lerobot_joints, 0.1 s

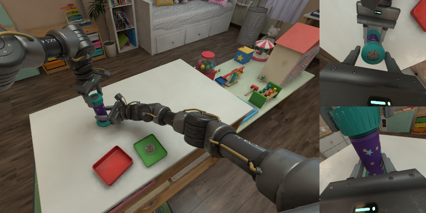R joints 57 -4 -78 38 -11 21 -130, 680 173 844, 36 90 -24, 93 -37 0, 49. L joints 103 1 -135 50 -61 38 -154, 679 170 940, 0 0 -100, -89 45 0, 69. Torso joints 729. Camera 129 -15 1425, 67 -13 -73, -19 -98 0
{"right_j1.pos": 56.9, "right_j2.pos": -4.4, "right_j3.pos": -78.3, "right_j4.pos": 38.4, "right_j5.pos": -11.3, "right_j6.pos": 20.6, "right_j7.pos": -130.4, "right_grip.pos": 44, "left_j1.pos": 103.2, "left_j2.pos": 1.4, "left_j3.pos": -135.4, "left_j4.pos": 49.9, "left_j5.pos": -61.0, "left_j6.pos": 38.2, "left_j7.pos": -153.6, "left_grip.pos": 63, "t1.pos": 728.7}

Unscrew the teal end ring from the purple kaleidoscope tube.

{"right_j1.pos": 56.8, "right_j2.pos": -4.3, "right_j3.pos": -78.3, "right_j4.pos": 38.6, "right_j5.pos": -11.3, "right_j6.pos": 20.5, "right_j7.pos": -130.4, "right_grip.pos": 32, "left_j1.pos": 103.2, "left_j2.pos": 1.4, "left_j3.pos": -135.4, "left_j4.pos": 49.9, "left_j5.pos": -61.0, "left_j6.pos": 38.3, "left_j7.pos": -153.7, "left_grip.pos": 42, "t1.pos": 728.8}
